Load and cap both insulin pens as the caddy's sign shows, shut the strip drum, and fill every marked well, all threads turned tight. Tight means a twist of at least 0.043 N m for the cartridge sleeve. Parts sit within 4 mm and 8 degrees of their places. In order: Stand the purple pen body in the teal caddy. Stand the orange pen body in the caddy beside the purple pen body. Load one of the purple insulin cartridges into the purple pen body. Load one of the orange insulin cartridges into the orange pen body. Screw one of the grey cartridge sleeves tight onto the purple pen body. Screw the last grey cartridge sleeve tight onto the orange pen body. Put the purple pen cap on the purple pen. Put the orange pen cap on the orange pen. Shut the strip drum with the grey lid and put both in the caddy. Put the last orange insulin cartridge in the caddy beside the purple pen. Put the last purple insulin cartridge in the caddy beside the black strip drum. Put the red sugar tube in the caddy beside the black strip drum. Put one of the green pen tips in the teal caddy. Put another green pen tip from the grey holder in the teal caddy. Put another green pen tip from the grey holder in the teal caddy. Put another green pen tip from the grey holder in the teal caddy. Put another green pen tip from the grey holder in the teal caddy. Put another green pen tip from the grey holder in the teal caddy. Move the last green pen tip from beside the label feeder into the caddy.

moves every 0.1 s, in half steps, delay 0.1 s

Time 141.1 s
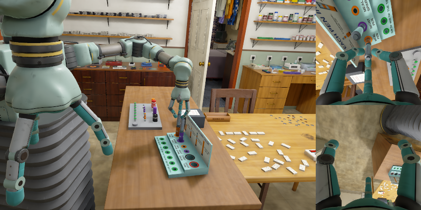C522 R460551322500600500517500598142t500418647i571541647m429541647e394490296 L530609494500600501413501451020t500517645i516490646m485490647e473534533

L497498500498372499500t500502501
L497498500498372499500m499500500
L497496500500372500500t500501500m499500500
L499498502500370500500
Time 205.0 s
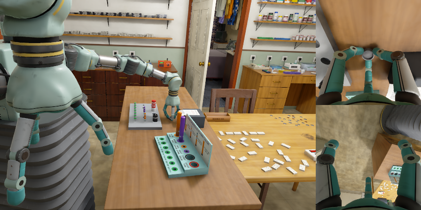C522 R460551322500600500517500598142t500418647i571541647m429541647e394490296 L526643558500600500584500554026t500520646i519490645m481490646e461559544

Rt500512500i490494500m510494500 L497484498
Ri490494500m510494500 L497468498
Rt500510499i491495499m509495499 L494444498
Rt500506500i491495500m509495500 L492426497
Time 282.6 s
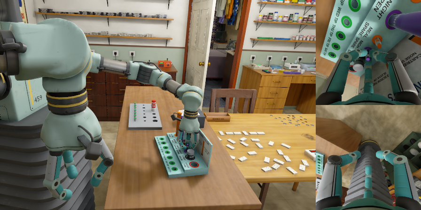C522 R464571330500600500401500485042t500471647i526515647m475515646e407509289 L538632458500600500521500598007t500510646i510495646m489494646e486560506

L497498500500502500500t500496498i494503497m506504497
Lt500499500i499501500m501500500
Lt500501500i501500500m499499500
L499496502t500502500i502499500m498499500
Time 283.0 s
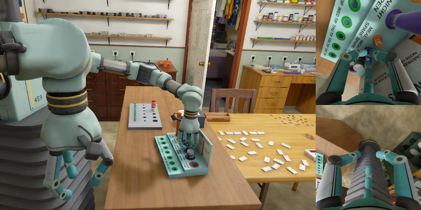C522 R464571330500600500401500485042t500471647i526515647m475515646e407509289 L538631458500600500522500598009t500511647i511494647m488494647e486560505

L498494503t500504499i503498499m497498499
L498488503i503498500m497498500
L496476502t500504500m498499500
L497462500
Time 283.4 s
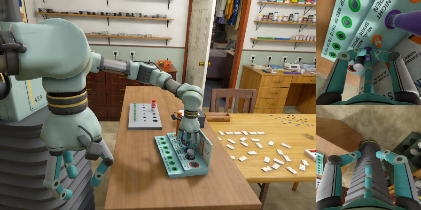C522 R464571330500600500401500485042t500471647i526515647m475515646e407509289 L537630458500600500522500598016t500515646i514492646m485492646e486559506

L497440500t500502501i501499500m499499500
L499420502
L498398503
L496382505t500504500i504498500m497498500
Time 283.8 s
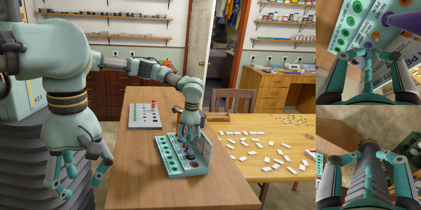C522 R464571330500600500401500485042t500471647i526515647m475515646e407509289 L538621458500600500521500598019t500517647i515492646m485491646e486555507

L493376515t500511500i509495500m491495500
L489382527500502500500i509495500
L481400546
L476420565
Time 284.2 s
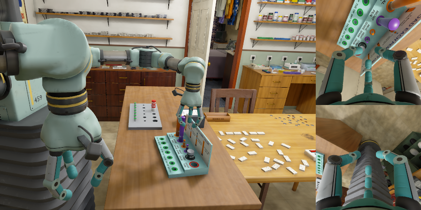C522 R464571330500600500401500485042t500471647i526515647m475515646e407509289 L537600461500600500522500598037t500527647i522487646m477487646e486543510

L469444588
L464464607499502502500
L459482619
L456492626
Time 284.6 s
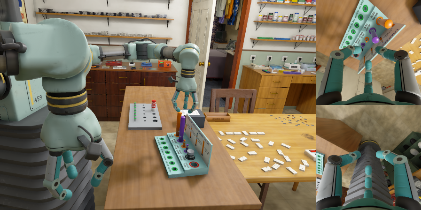C522 R464571330500600500401500485042t500471647i526515647m475515646e407509289 L531591478500600499523501597040t500528647i524486646m476486646e478536526

L453502626500502500500
L455506625
L455510625502504501500
L457512624
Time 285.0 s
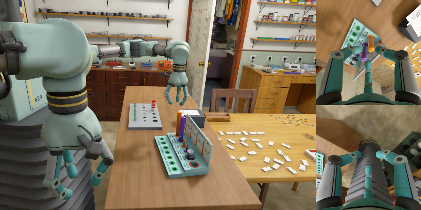C522 R464571331500600500401500485042t500471647i526515647m475515646e407509289 L524592500500600499524501597040t500528647i524486646m476486646e466536542

L457514624
L456518623500502500500
L456522623
L456524623500504500500
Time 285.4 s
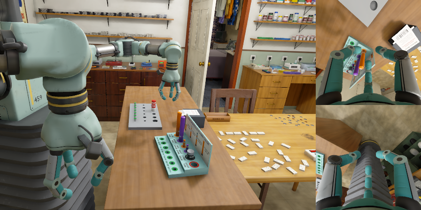C522 R464571331500600500401500485042t500471647i526515647m475515646e407509289 L516595522500600499526501597040t500528647i524486646m476486646e453538553

L457526622
L457526622
L457526622501502498500
L455526620
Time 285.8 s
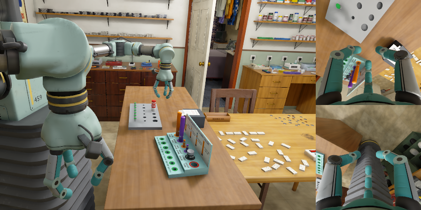C522 R464571331500600500401500485042t500471647i526515647m475515646e407509289 L510600540500600499527501596040t500528647i524486646m476486646e444539559

L455528620
L457530619502502501500
L459538613
L462548603
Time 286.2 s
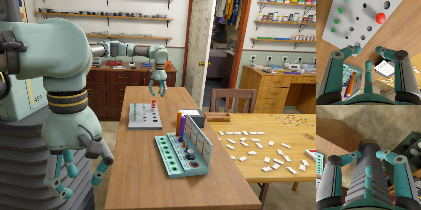C522 R464571331500600500401500485042t500471647i526515647m475515646e407509289 L502606564500600499528501596040t500528647i524486646m476486646e432541564

L467552586501502498500
L475548567
L483542548
L486534530
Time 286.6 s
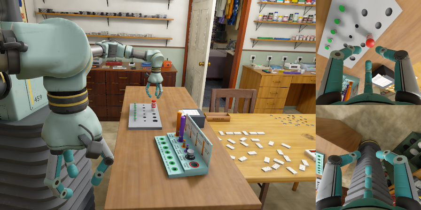C522 R464571331500600500401500485042t500471647i526515647m475515646e407509289 L498615577500600499529501596040t500528647i524486646m476486646e429543565

L492522514
hold
hold
hold
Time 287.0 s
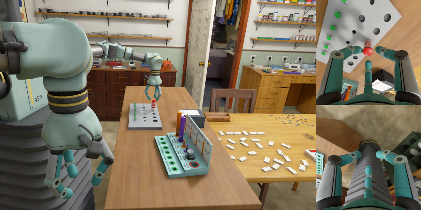C522 R464571331500600500401500485042t500471647i526515647m475515646e407509289 L497618579500600500529500596040t500528647i524486646m476486646e430543565

hold
L498496499
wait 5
L497496498
L497496495
hold
hold
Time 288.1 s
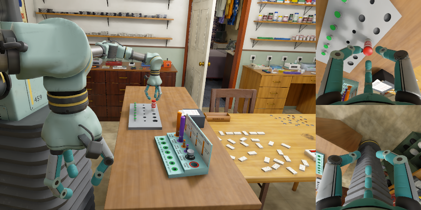C522 R464571331500600500401500485042t500471647i526515647m475515646e407509289 L497618579500600500529500596040t500528647i524486646m476486646e429543565

hold
L498502496
L497508495
L497518495
L495524496
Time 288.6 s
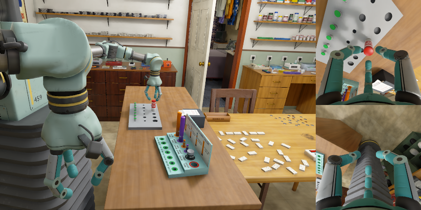C522 R464571331500600500401500485042t500471647i526515647m475515646e407509289 L497620578500600500529500596040t500528647i524486646m476486646e430544565

L497530498
L498530499t500495500i497502500m503502500
L498526499t500489500i490505500m510505500
L498518499t500496499i495502499m504502499
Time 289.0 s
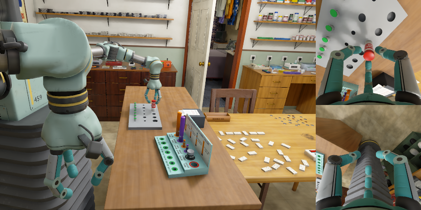C522 R464571331500600500401500485042t500471647i526515647m475515646e407509289 L497625578500600500529500596033t500523647i521488647m479488647e431545564

Lt500498500i498501500m502501500
L497502498t500499500i499501500m501501500
L497498498t500493498i493504497m507504497
Lt500488496i487508494m514508494
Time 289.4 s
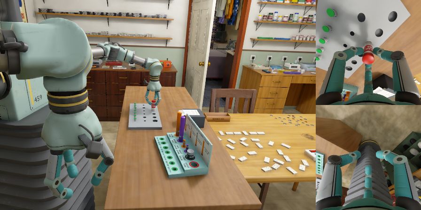C522 R464571331500600500401500485042t500471647i526515647m475515646e407509289 L497627578500600500529500596024t500520646i518490646m482490646e431545564

Lt500487494i484509492m516509492
hold
Lm514508493
L498492499
L498480499
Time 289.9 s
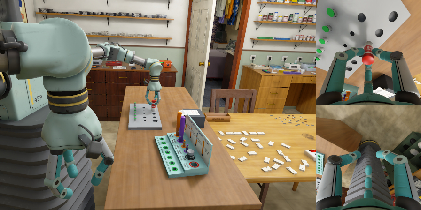C522 R464571331500600500401500485042t500471647i526515647m475515646e407509289 L497627578500600500529500596021t500518646i516490646m484490645e431545564

L498464499
L499442492
L501426483
L506410467
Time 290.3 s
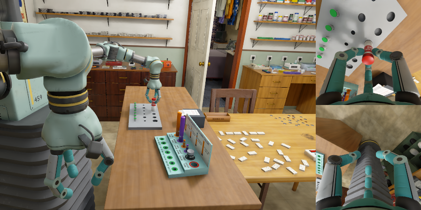C522 R464571331500600500401500485042t500471647i526515647m475515646e407509289 L497621578500600500529500596021t500518646i516490646m484490645e429544565

L513402452
L519406431
L526416413
L529430396
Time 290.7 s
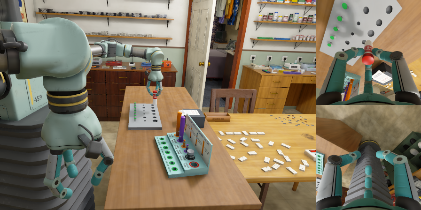C522 R464571331500600500401500485042t500471647i526515647m475515646e407509289 L500606569500600500529500596021t500518646i516490646m484490645e430541565

Re504502501 L534438386e548484482
L535446379
L536448378
L534450377i486510493
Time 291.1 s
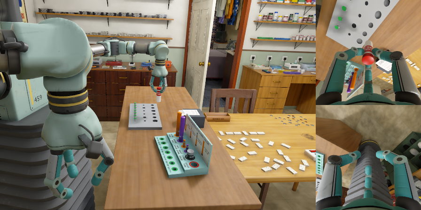C522 R464571331500600500401500485042t500471647i526515647m475515646e407510289 L506595550500600500529500596021t500518646i516490646m484490645e437539562

L534452377
L533452378
L536452378
L536452378
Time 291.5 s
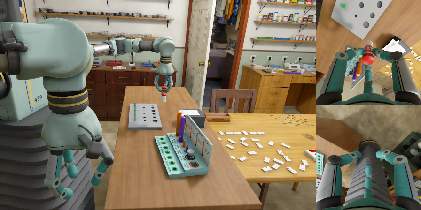C522 R464571331500600500401500485042t500471647i526515647m475515646e407510289 L513588529500600500529500596021t500518646i516491646m484490645e449536555

L536454378
L536456378
L536460378
L535468375
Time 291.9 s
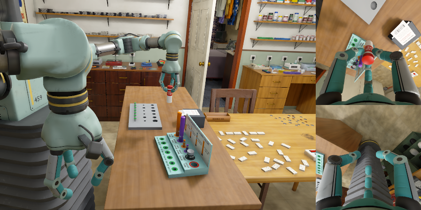C522 R464571331500600500401500485042t500471647i526515647m475515646e407510289 L519580508500600500529500596021t500518646i516491646m484490645e463532545

L535476375
L537486373
L537496373
L537508373
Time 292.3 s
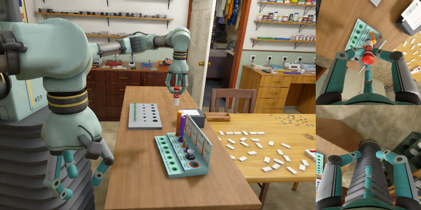C522 R464571330500600500401500485042t500471647i526515647m475515646e407510289 L526577486500600500529500596021t500518646i516491646m484490645e475530530

L535518375
L536528378
L535538379
L535544382
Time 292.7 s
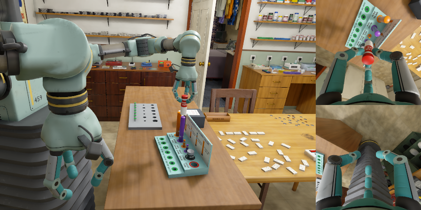C522 R464571330500600500401500485042t500471647i526515647m475515646e407510289 L533580464500600500529500596021t500518646i516491646m484490645e485532512

L532552385
L529562396
L527574409
L522588428
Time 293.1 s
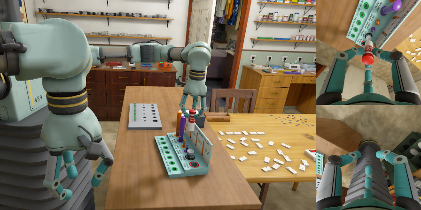C522 R464571330500600500401500485042t500471647i526515647m475515646e407510289 L539590444500600500529500596021t500518646i516491646m484490645e491538494

L516598444
L509598463
L503590480i485509492m513509493
L501570493
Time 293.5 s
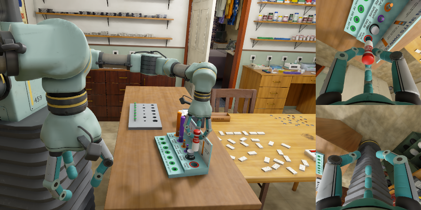C522 R464571330500600500401500485042t500471647i526515647m475515646e407510289 L542607434500600500529500596021t500518646i516491646m484490645e491549484

L497554500
L498530503
hold
hold
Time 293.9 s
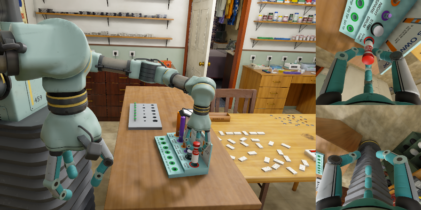C522 R464571330500600500401500485042t500471647i526515647m475515646e407510289 L542616434500600500529500596021t500518646i516490646m484491645e491553483

hold
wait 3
L497496508
hold
hold
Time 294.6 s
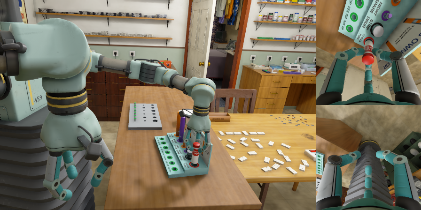C522 R464571330500600500401500485042t500471647i526515647m475515646e407510289 L542616435500600500529500596021t500518646i516490646m484491645e491553484

hold
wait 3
L498500503499500502500i486510491m513508493
L498506503496500502500
L498510503495500503500
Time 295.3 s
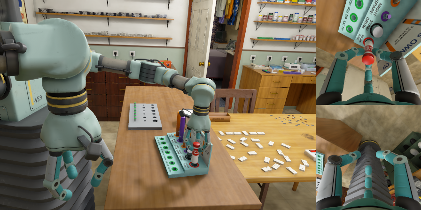C522 R464571330500600500401500485042t500471647i526515647m475515646e407510289 L542617435500600499529501596021t500519646i516491646m484491645e491554484

L498512503
L499510502
L499512502
L498512503
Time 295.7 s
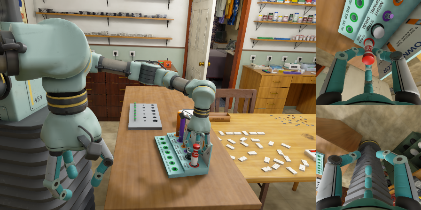C522 R464571330500600500401500485042t500471647i526515647m475515646e407510289 L542619434498600498529503596021t500519646i516491645m484491645e491555484

L498512503
L498512503
L498512503
L496512502
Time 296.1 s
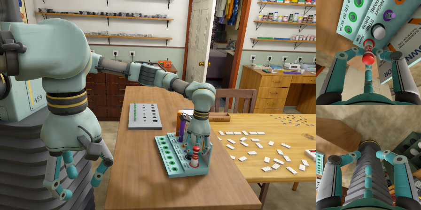C522 R464571330500600500401500485042t500471647i526515647m475515646e407510289 L542622434498600498529503596021t500519646i516491645m484491645e490557483

L496510502
L496510502
L498510503
L498512503
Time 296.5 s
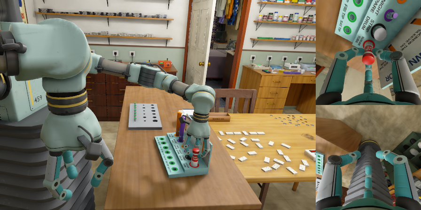C522 R464571330500600500401500485042t500471647i526515647m475515646e407510289 L542624434498600498529503596021t500519646i516491645m484491645e490558483

L498512503
L495512503
hold
L496502502
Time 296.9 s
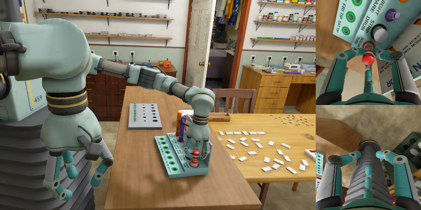C522 R464571330500600500401500485042t500471647i526515647m475515646e407510289 L542627435498600498529503596021t500519646i516491645m484491645e490560483

hold
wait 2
L498498503498502499500t500493497i492506496m508504497
L498498503498504499500t500499500i499501500m501500500
Lt500501500i501499500m499499500
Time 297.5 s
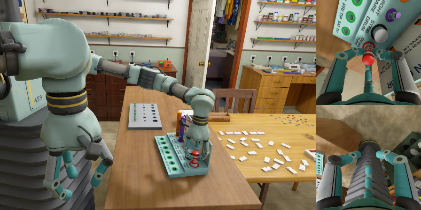C522 R464571330500600500401500485042t500471647i526515647m475515646e407510289 L542627434499600498530503595022t500519646i516491646m483491646e490560483

Lt500503500i502499500m498499500
L498494503t500504500i503498500m497498500
L498488503
L498474503t500503500i502499500m498499500
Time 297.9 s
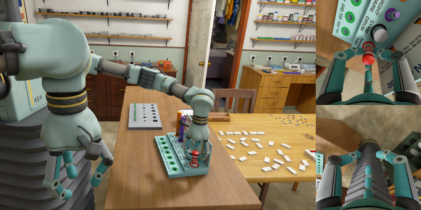C522 R464571330500600500401500485042t500471647i526515647m475515646e407510289 L542627434499600497531503595029t500523646i519489646m481489646e490560483

L498460503i502499500m498499500
L496438502i502499500
L496418502t500497500i498501500m502501500
L495392506t500496499i496502499m504502499
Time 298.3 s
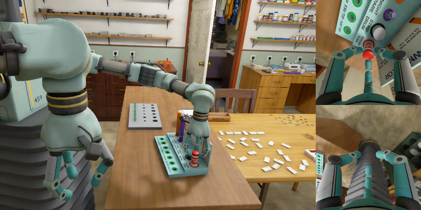C522 R464571330500600500401500485042t500471647i526515647m475515646e407510289 L542620435499600497531503595033t500525646i521488646m479488646e491554485

L493378512t500498500i498501500m501501500
L486376527t500497499i497502499m503502499
L478386544t500493497i492505496m508505496
L469406565t500499500i499501500m501500500
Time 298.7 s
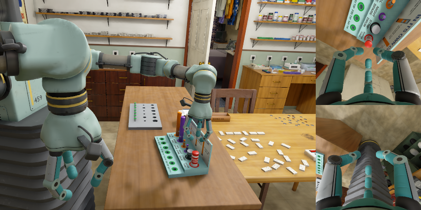C522 R464571330500600500401500485042t500471647i526515647m475515646e407510289 L541600437499600497531503595025t500521646i518490645m482490645e491542490

L461424584500498503500t500497499i496502499m504502499
L451446604t500504502i505497503m495497503
L444462616502498501500
L439478625500498500500
